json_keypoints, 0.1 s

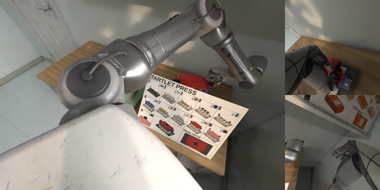R 572 -43 542, 0 0 -100, 100 0 0, 104, tips 9 -10 133, 25 112 135, 7 113 135, -11 113 131. L 723 256 118, 0 0 -100, 2 -100 0, 12, tips 15 -31 134, 16 -71 135, 7 -47 78, -11 -44 70. Base. Head 58 53. Camera 97 63 652, 32 51 -80, 84 -54 0
{"right": {"points": [572.6, -42.9, 662.4, 510.5, -42.8, 542.5, 634.2, -42.7, 542.2], "thumb": [8.8, -9.9, 133.1], "index": [24.9, 112.3, 134.9], "middle": [6.5, 112.7, 135.3], "ring": [-11.4, 113.1, 131.3]}, "left": {"points": [723.5, 255.2, 238.1, 723.4, 239.7, 118.0, 722.7, 271.7, 118.2], "thumb": [15.3, -30.8, 133.9], "index": [16.3, -70.9, 134.9], "middle": [7.2, -47.0, 78.1], "ring": [-10.9, -43.9, 69.8]}, "base": [0.0, 0.0, 0.000], "head": [1.006, 0.921]}

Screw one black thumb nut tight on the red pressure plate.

{"right": {"points": [573.1, -42.6, 662.2, 510.9, -42.6, 542.3, 634.6, -42.5, 542.0], "ring": [-11.4, 113.0, 131.4]}, "left": {"points": [722.1, 256.8, 238.3, 718.0, 247.7, 118.3, 727.1, 265.5, 118.3], "thumb": [17.2, -54.9, 126.0], "index": [19.5, -49.1, 127.2], "middle": [7.2, -47.0, 75.1], "ring": [-10.9, -43.9, 66.8]}, "base": [0.0, 0.1, 0.000]}
